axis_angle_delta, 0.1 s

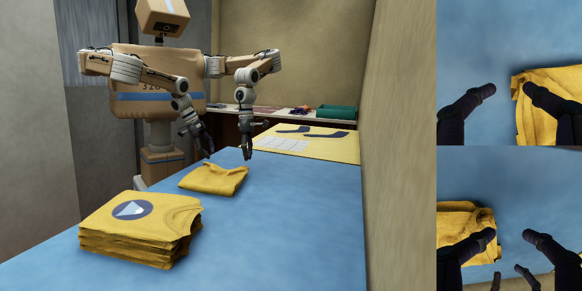R 306 117 864, 26 42 -87, -65 74 17, 33, tips 0 -25 146, 0 24 146. L 424 224 869, 21 -3 -98, 65 -75 16, 33, tips 0 25 146, 0 -24 147. Base. Camera 1227 -349 1169, -85 46 -26, 47 88 2

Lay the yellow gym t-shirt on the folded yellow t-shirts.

right position: -0.1 0.0 1.9; rotation: 0.76 0.63 0.15 0.8; gripper: 3.4; thumb: 0.0 0.0 0.0; index: 0.0 0.0 0.0
left position: 0.0 -0.1 1.9; rotation: 0.73 0.57 0.37 1.4; thumb: 0.0 0.0 0.1; index: 0.0 0.0 0.0
base: 0.0 0.0 0.0
